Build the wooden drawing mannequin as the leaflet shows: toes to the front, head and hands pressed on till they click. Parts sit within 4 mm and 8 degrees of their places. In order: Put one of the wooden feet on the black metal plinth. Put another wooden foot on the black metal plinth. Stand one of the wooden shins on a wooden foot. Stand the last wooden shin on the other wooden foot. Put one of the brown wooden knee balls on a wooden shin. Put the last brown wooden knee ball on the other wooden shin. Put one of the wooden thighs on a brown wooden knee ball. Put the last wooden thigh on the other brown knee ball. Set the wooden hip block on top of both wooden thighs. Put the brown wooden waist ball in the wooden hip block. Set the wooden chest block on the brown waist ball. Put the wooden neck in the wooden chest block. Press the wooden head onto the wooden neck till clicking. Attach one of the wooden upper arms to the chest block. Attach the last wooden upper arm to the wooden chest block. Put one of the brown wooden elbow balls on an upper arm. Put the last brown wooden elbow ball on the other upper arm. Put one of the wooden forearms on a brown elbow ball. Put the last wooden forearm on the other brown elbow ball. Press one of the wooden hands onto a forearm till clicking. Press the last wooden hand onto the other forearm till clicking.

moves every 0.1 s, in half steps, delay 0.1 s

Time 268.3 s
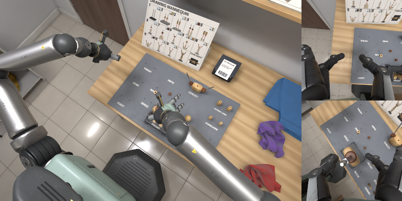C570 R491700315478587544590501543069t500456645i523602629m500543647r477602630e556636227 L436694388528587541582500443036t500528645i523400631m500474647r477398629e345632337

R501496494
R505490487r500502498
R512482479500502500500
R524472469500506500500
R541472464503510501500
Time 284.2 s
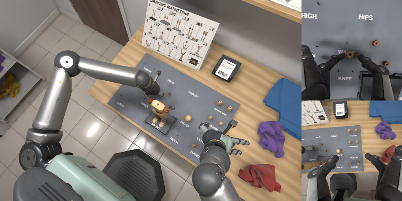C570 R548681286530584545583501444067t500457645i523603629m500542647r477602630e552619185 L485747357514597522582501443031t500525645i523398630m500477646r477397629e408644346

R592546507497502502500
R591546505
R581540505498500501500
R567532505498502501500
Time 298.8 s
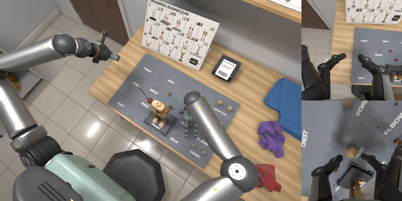C570 R528745316500600500502500400046t500468645i523603629m500531646r477602630e548645249 L435695388529587541582500443029t500525645i523398629m500478646r477398629e344632336

R501530497
R501520497
R501510497
hold
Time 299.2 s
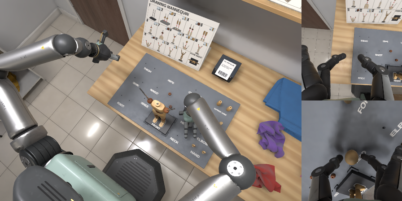C570 R528751316500600500502500400046t500468645i523603629m500531646r477602630e548649251 L435695388529587541582500443029t500525645i523398629m500478646r477398629e344632336

hold
Rt500501500
Rt500504500m500496500
Rt500505500
Rt500505500m500496500
Rt500505500m500496500
Rt500505500m500496500
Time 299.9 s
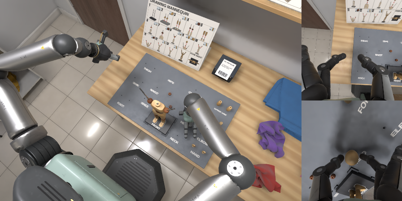C570 R528751316500600500502500400038t500472645i523603629m500527646r477602630e548649251 L435695388529587541582500443029t500525645i523398629m500478646r477398629e344632336

Rt500505500m500496500
Rt500505500m500496500
Rt500501500m500499500
Rt500505498i500499501m500491497r500499500
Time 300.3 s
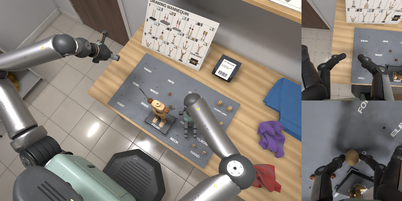C570 R528751316500600500502500400031t500476645i523603629m500525647r477602630e548649251 L435695388529587541582500443029t500525645i523398629m500478646r477398629e344632336

Rt500510497i500495504m500484495r500496503
Rt500513495i500492506m500480493r500493506
Rt500512496m500482494r500494505
R499490496t500513496i500494505m500481494r500495503
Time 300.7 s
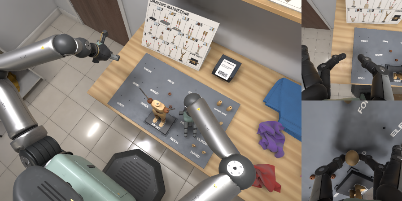C570 R528751316500600500502500400028t500477644i523595635m500523646r477594637e548649251 L435695388529587541582500443029t500525645i523398629m500478646r477398629e344632336

R498476497i500493504r500496503
R497454499i500493504e495472496
R496436498i500493504r500495503e494460492
R491414497i500493504r500498501e490450490
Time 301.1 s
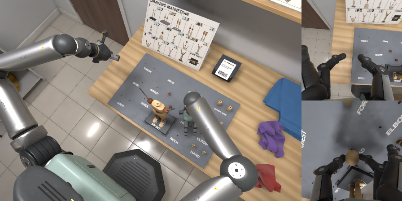C570 R528743316500600500502500400028t500477645i523588640m500523646r477590640e547644249 L435695388529587541582500443029t500525645i523398629m500478646r477398629e344632336

R483400497e480432489
R482392498i500493504r500498501e473424489
R482390498i500494503r500496502e466418487
R483392497e464424486
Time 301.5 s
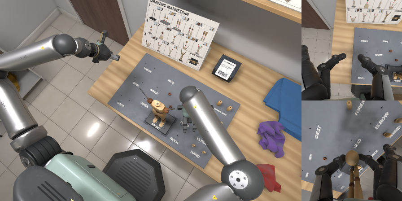C570 R524720316500600500502500400028t500477645i523581644m500523646r477586641e542627246 L435695388529587541582500443029t500525645i523398629m500478646r477398629e344631336

R483390497i500497501r500496502e455422485
R482390498r500496502e453426484
R481390496e445428484
R482392495e444436485
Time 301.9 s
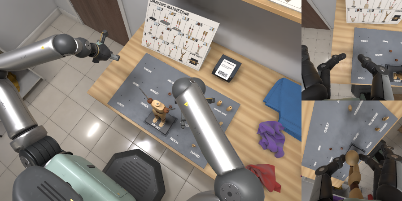C570 R520697316500600500502500400028t500477645i523578645m500523646r477582644e532611241 L435695388529587541582500443029t500525645i523398629m500478646r477398629e344631336

R483388497501498502500r500497501e438438487
R482392498e430442487
R483392497e423448495
R478394496e413450497
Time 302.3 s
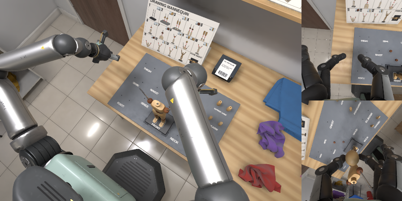C570 R516673316500600500503500400028t500477645i523578645m500523646r477579645e518598237 L435695388529587541582500443029t500525645i523398629m500478646r477398629e344632336

R471396496e405454500
R448418495e417468504
R423448495e437480504
R412492495e468490500
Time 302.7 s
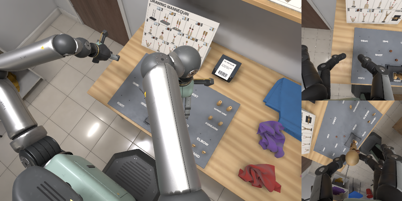C570 R505655316500600500502500400028t500477645i523578645m500523646r477579645e501590236 L435695388529587541582500443029t500525645i523398629m500478646r477398629e344632336

R407528496
R423544495
R444544497
R466538497
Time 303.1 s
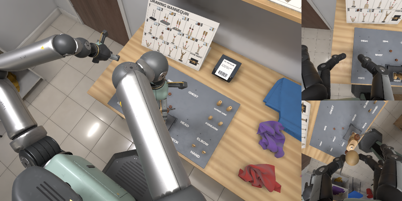C570 R488663315500600500502500400028t500477645i523578645m500523646r477579645e503591237 L435695388529587541582500443029t500525645i523398629m500478646r477398629e344631336

R483530497
R495516496
hold
hold
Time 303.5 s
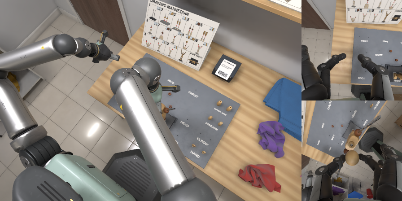C570 R486667315500600500502500400028t500477645i523578645m500523646r477579645e506593238 L435695388529587541582500443029t500525645i523398629m500478646r477398629e344631336

hold
hold
R506500498497500499500
R511502498
R512504496499500498500
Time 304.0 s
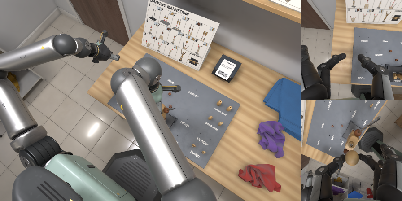C570 R487667315500600499502499400028t500477645i523578645m500523646r477579645e505593239 L435695388529587541582500443029t500525645i523398629m500478646r477398629e344631336

R512504496499500498500
R512502496497500499500
R511504498
R506506498499500498500
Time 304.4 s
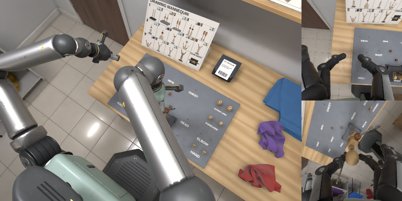C570 R489668315501600498502498400028t500477645i523578645m500523646r477579645e505593240 L435695388529587541582500443029t500525645i523398629m500478646r477398629e344631336

R506508498
R505508497
R502510496
R501510497
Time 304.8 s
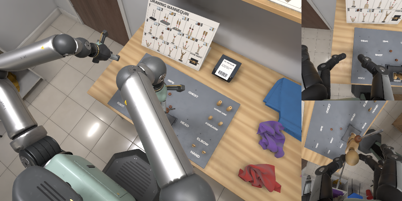C570 R490670316501600497502497400028t500477645i523578645m500523646r477579645e506594240 L435695388529587541582500443029t500525645i523398629m500478646r477398629e344631336

R501506497
hold
hold
R501498497
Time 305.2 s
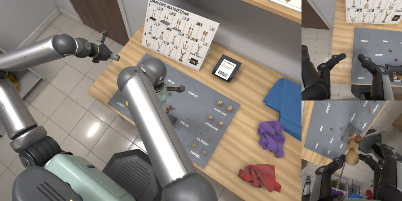C570 R490671316501600497502497400028t500477645i523578645m500523646r477579645e507594241 L435695388529587541582500443029t500525645i523398629m500478646r477398629e344631336

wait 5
Rt500517494i500501500m500473489
Rt500521492m500468486
R501500494m500467485
R501502494t500521491i500499500r500499500
R501504497
R501508497
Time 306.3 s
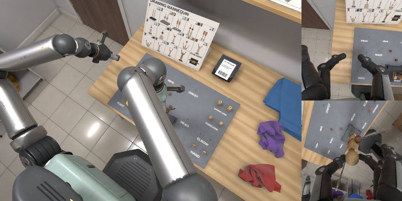C570 R490671316501600497502497400027t500478644i523578645m500523646r477578645e507594241 L435695388529587541582500443029t500525645i523398629m500478646r477398629e344631336

R502510496
R502510496
R502512496
R502512496
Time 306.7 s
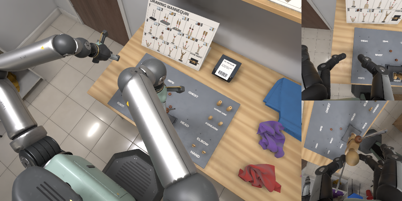C570 R490672316501600498502498400027t500478644i523577645m500523646r477577645e508595241 L435695388529587541582500443029t500525645i523398629m500478646r477398629e344631336

R502512496
hold
hold
hold
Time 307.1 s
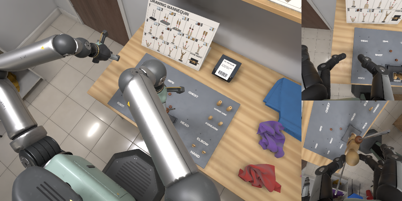C570 R490673316501600497502497400027t500478644i523578645m500523646r477577645e508595241 L435695388529587541582500443029t500525645i523398629m500478646r477398629e344631336

R501498497
hold
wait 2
Rt500519493m500469486
Rt500509497m500484495
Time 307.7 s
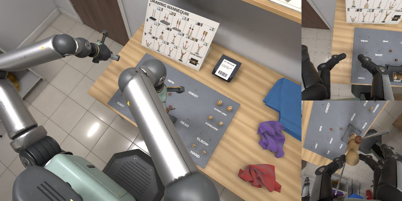C570 R490673316501600497502497400029t500477644i523578645m500524646r477577645e508595241 L435695388529587541582500443029t500525645i523398629m500478646r477398629e344631336

Rt500500499m500499500
Rt500499500m500501500
hold
Rt500499500m500500499
Rt500498500i500502499m500501500r500502499
Rt500494500i500505498m500504500r500505498
Rt500493500i500512494m500505500r500512494
Rt500495500i500514492m500504500r500514492
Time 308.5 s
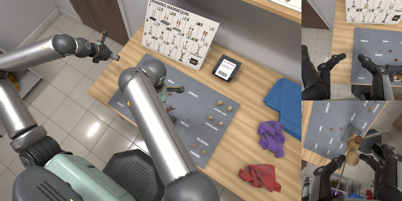C570 R490673316501600497502497400038t500472644i523582643m500528646r477582643e508595241 L435695388529587541582500443029t500525645i523398629m500478646r477398629e344631336

Ri500513492m500501500r500513492
Rt500499501i500512491r500512492
Ri500509493r500509494
Ri500507494r500508494
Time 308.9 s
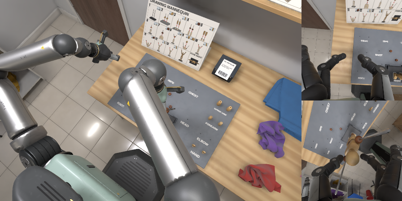C570 R490673316501600497502497400043t500469645i523597633m500529646r477598633e508595241 L435695388529587541582500443029t500525645i523398629m500478646r477398629e344631336

Ri500504497
R504496495
R509490496i500502499
R517474496500498500500
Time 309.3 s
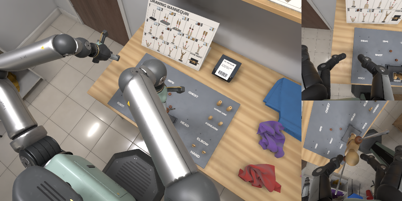C570 R491672316501600497502497400043t500469645i523602630m500529646r477602630e508595241 L435695388529587541582500443029t500525645i523398629m500478646r477398629e344631336

R525454497501496497500
R535446498500488493500
R543450499502476489500
R548454499504470485500
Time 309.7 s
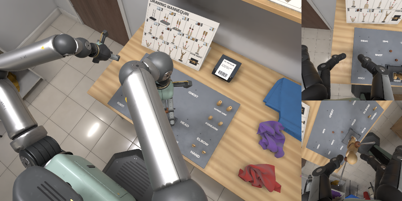C570 R498662316506600498512497401042t500469645i523603629m500529646r477602630e499590238 L435695388529587541582500443029t500525645i523398629m500478646r477398629e344631336

R551458496505468482500
R551462496505468482500
R549464498506468484500e488492486
R552468498507466483500e509494484
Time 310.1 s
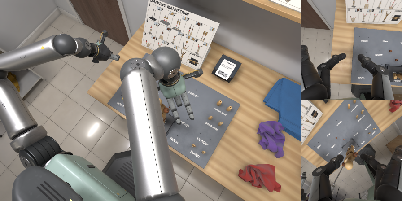C570 R509654317518598504535498407042t500469645i523603629m500529646r477602630e494587233 L435695388529587541582500443029t500525645i523398629m500478646r477398629e344632336

R557478497509468484500e528498481
R561494497510468486500e546502475
R565514496510468486500e568508472
R567538498510472486500e593522480
